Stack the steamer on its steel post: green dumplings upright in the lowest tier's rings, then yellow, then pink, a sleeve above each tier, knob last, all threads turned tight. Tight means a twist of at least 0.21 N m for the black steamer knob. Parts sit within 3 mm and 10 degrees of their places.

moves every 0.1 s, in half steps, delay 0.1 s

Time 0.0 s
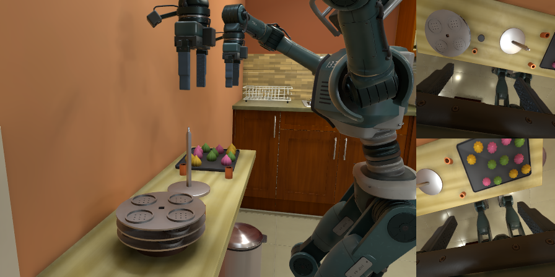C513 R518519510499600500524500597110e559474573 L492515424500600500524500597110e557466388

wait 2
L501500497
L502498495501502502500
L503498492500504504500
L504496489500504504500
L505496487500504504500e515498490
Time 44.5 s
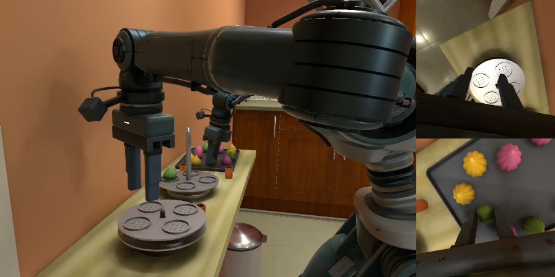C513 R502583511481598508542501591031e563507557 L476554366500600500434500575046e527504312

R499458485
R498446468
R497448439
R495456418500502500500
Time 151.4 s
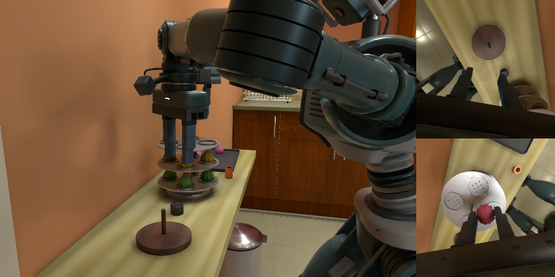C513 R492535458500600500591501541031e533485521 L487547393500600500433500574046e514498324

R470502430
R480516454
R491520482
R498514496
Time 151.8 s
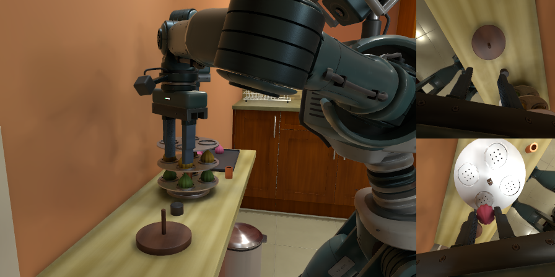C513 R485535442499600500591501541031e526486506 L487547393500600500433500574046e514498324

R500506500499500498500
hold
hold
hold
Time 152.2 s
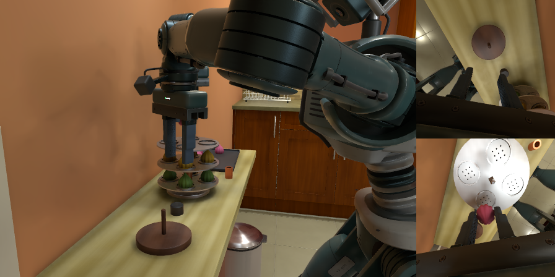C513 R485536442500600499591500541031e526487506 L487547393500600500433500574046e514498324

R501508502
R501518502
R498536501
R498548501
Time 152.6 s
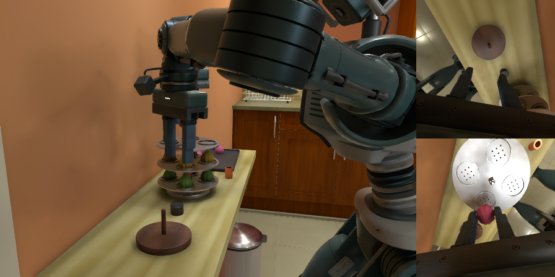C513 R485539442500600499591500541031e525489506 L487547393500600500433500574046e514498324

R500550500
R500540500
R500526500
R500514500501500502515
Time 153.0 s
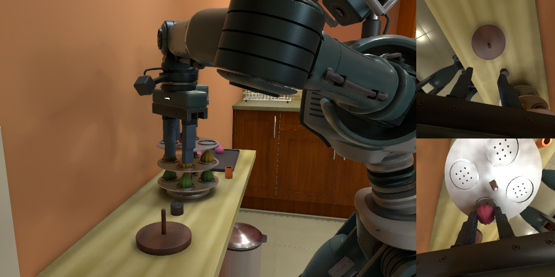C513 R485549442500600499591500541031e524493507 L487547393500600500433500574046e514498324

hold
hold
hold
hold
